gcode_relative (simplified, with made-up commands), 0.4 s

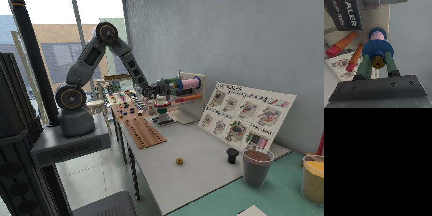R 616 57 275, 100 -1 0, 0 14 99, 36. Base. Camera 151 -766 452, 39 87 -32, 90 -43 -7

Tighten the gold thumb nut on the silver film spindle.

G91 G1 X0.0 Y0.0 Z0.0 A-46.1 B0.5 C-0.5 S18.8
